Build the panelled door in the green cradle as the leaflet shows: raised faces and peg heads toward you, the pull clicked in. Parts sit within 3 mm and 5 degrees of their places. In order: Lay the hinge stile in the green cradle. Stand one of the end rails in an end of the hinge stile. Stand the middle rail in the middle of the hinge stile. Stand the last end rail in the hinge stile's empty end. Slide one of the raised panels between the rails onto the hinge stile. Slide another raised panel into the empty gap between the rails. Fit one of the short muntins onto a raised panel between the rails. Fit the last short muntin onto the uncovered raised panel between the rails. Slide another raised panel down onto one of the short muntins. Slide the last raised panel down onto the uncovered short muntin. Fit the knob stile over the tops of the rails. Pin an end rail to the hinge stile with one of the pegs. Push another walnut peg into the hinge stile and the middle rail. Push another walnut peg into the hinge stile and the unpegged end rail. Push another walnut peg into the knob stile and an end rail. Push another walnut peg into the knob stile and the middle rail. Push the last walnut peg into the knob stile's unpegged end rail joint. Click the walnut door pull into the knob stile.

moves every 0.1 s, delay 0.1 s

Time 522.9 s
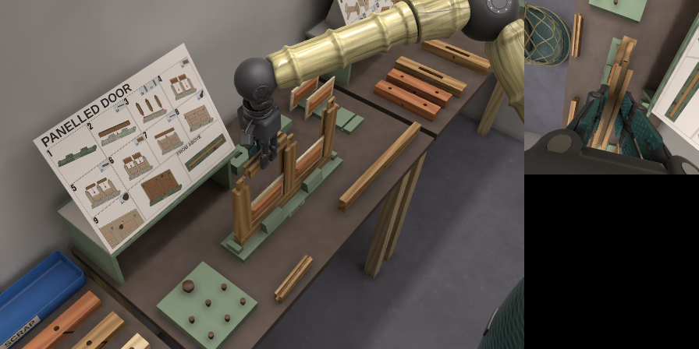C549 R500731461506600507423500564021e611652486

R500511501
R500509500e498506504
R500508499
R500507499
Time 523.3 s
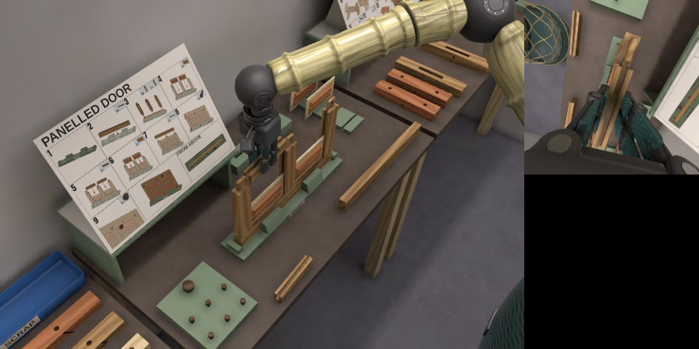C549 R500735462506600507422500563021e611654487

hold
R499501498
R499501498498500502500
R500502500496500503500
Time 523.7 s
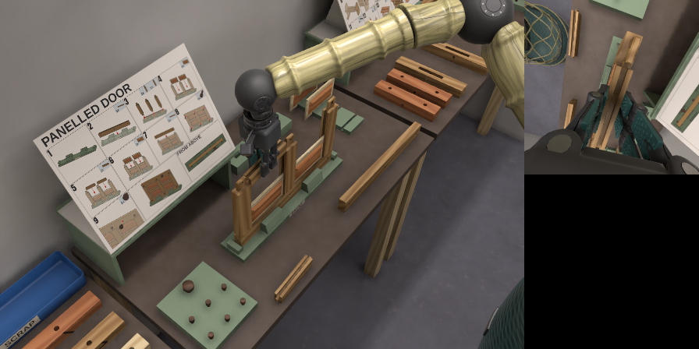C549 R500737461506600507422500563021e610655488

R501503502495500504500
R501503501495500504500
R501502500
R501500499499500501500
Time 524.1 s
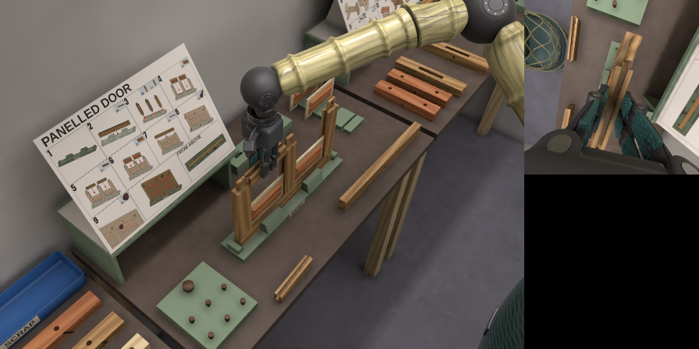C549 R500739462501600500422500563021e614657492

R500500499
hold
hold
hold
R500511500
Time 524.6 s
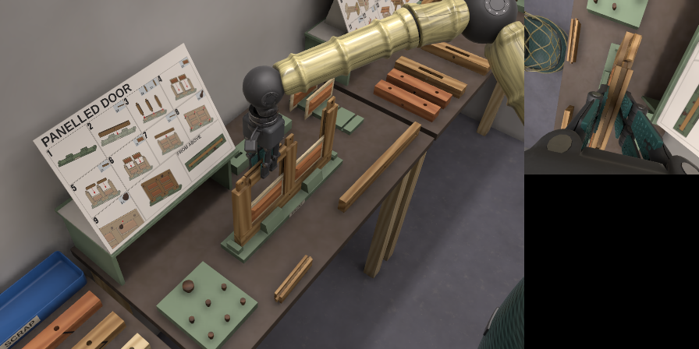C549 R500739462500600499422500563021e615657492

R500523501499501499500e496511505
R500530501e495515507
R500532500500500500500e495514506
R501529499
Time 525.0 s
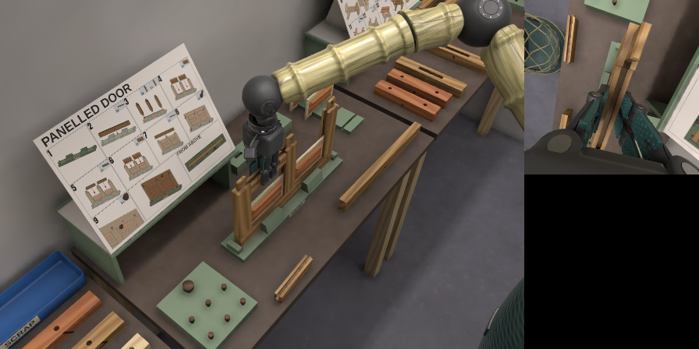C549 R500747462501600498423502564021e613661494

R500525499
R500518500
R500512500
R500507500
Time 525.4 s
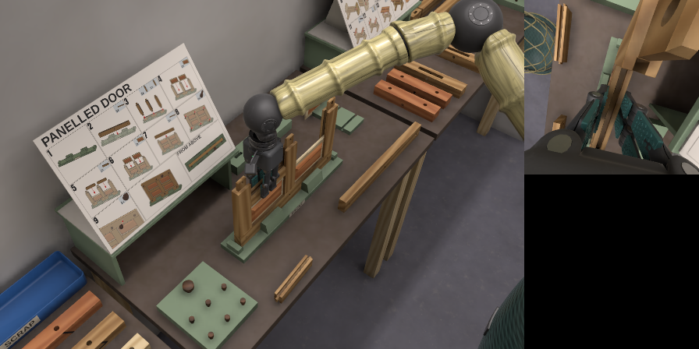C549 R500758462501600499423501564021e611665495

R500506499
R500504499
hold
hold
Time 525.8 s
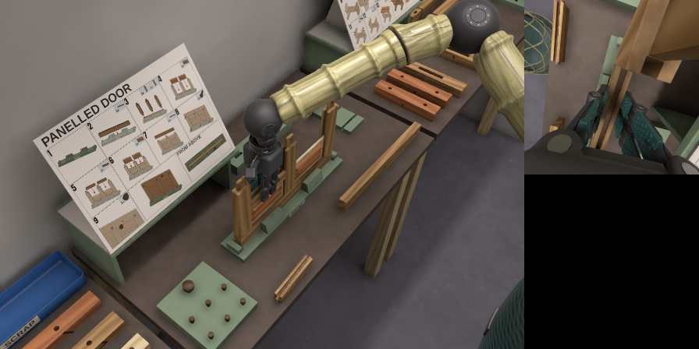C549 R500761462501600499423501564021e610666495

R500500500500500500525
hold
hold
hold
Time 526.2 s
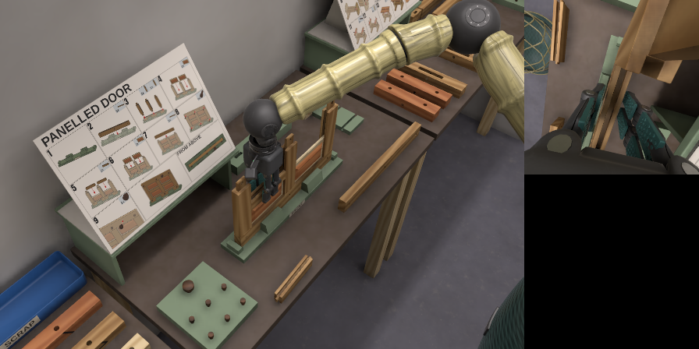C549 R500761462501600499423501564047e610666495

hold
hold
R500492500
R500478500e506494500
R500462499e509488498
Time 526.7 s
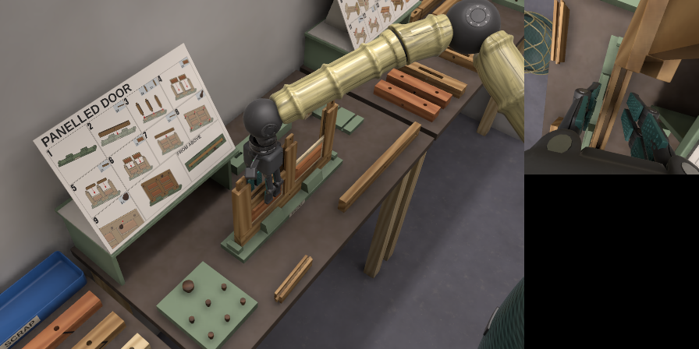C549 R500759462501600499423501564046e611665495

R500449499e510481494
R501442497e511477491
R503441491e510476490
R508457479500499500500e508479490
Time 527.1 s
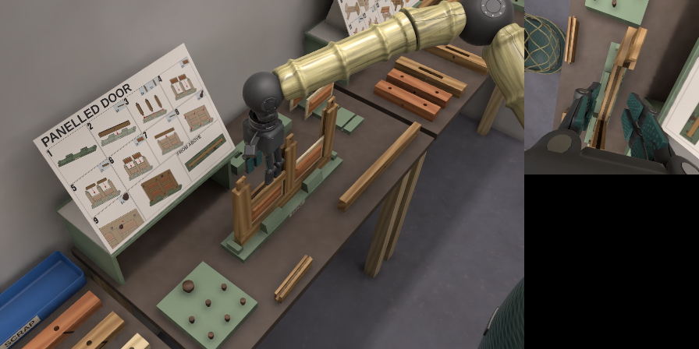C549 R500736461500600499423501564046e616656492

R515485462e505484491
R519510450500498499500e500491493
R519524449e496494493
R519531450500498500500e492497493
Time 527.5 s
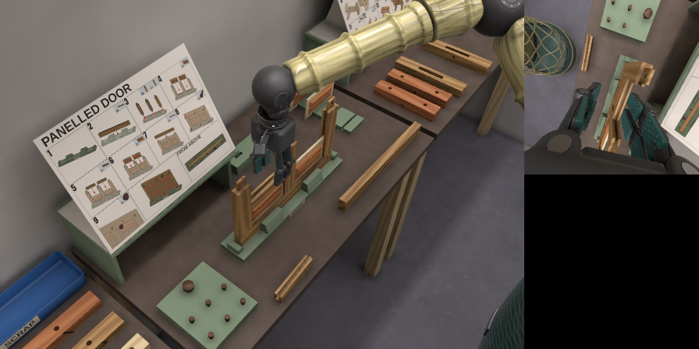C549 R507732444500600499421501562046e616650488

R519534451e489499493
R517537455500499500500e486501492
R515544460500499500500e482506493
R512551469499499500500
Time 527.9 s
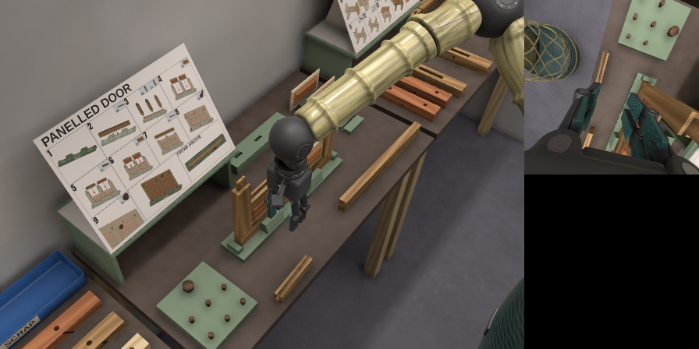C549 R514745426500600500420500561046e612650485

R508556481499499500500
R504557490e477521499
R501557496e477526502
R500549500e481523502
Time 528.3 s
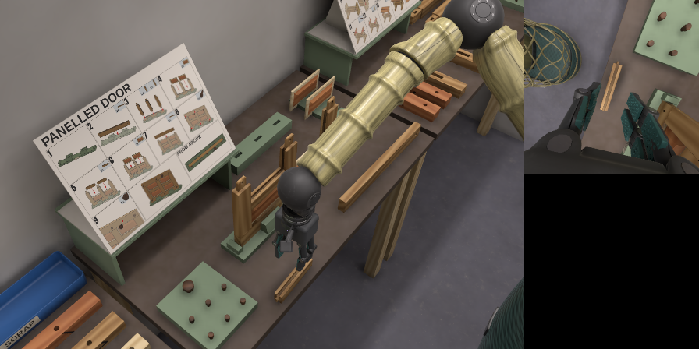C549 R518772417500600500420500560046e600659483

R500535500e487516500
R501520499
R500509500
hold
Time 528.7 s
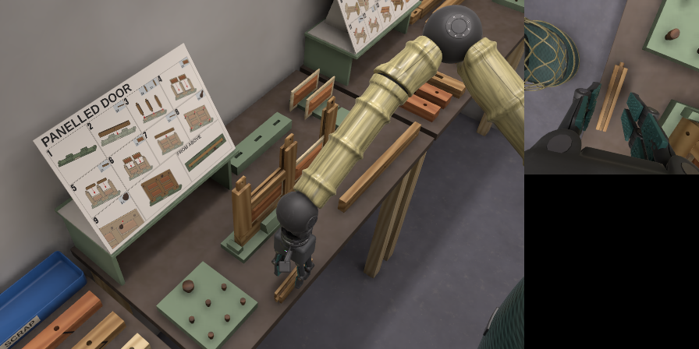C549 R518785417500600500420500560047e596663483

R500501500
hold
hold
hold
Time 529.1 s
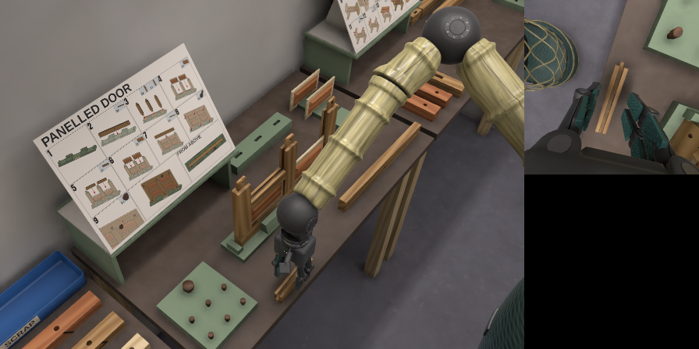C549 R518786417500600500420500560046e596664483

R500510500
R501519499
R501519499e492510500
R500512500e495508501
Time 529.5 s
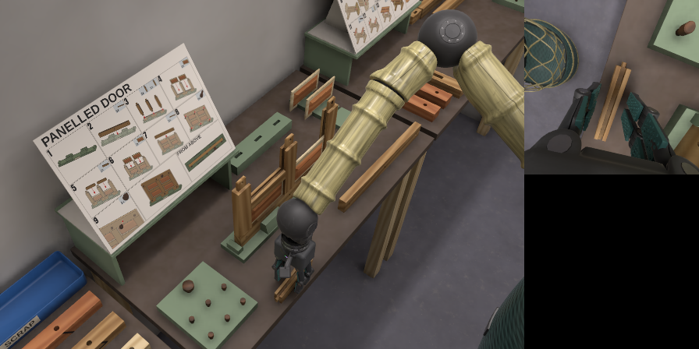C549 R518792417500600500420500560046e593666483

R500507500
R500504500
hold
hold
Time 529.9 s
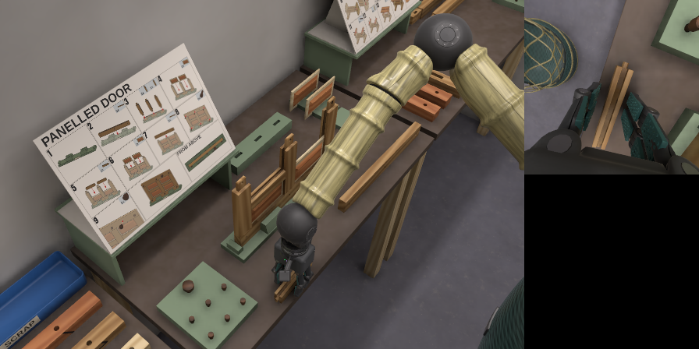C549 R518794417500600500420500560047e593668483

hold
R500500499500500500460
R500500499500500500460
R500500500500500500460
R500499500500500500467
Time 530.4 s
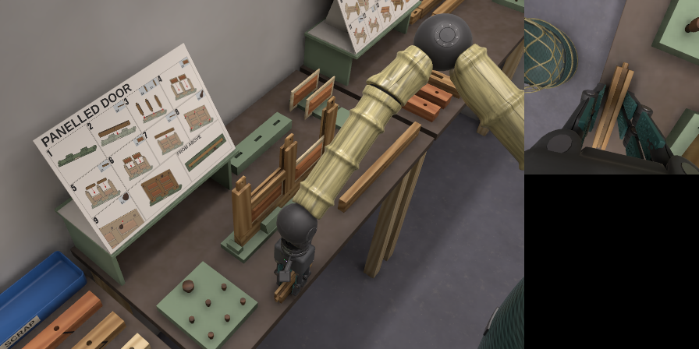C549 R518794416500600500420500560022e592668483

R500500500
hold
R500492500
R501478501
R503465506e518485505
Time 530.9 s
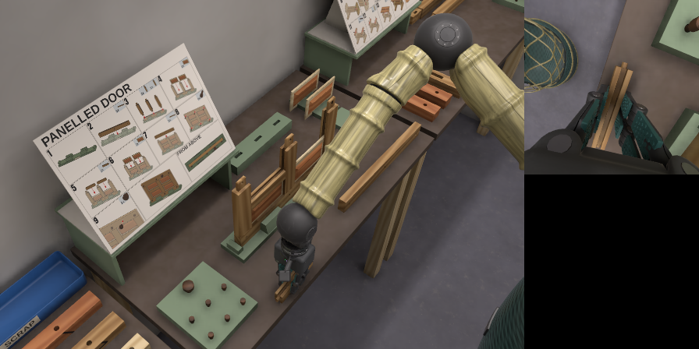C549 R518793417500600500420500560021e593667483

R506458511e526484511
R510456522499500500500e536484517
R515456533499501500500e545485522
R518457539498501501500e551488524
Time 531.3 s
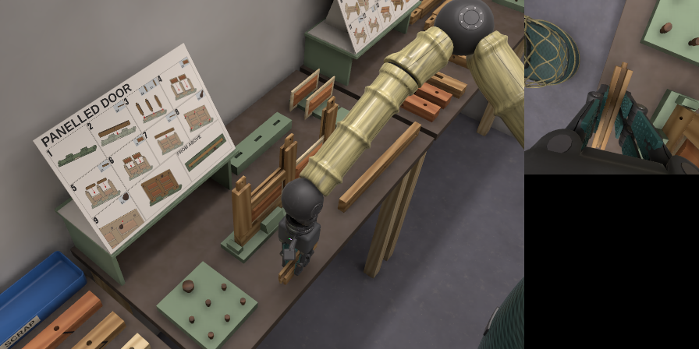C549 R521774424499600499420500560021e610658490

R519458543e553491523
R518460545499501500500e551495521
R514461547499501500500e548497519
R511461549499501500500e544499516
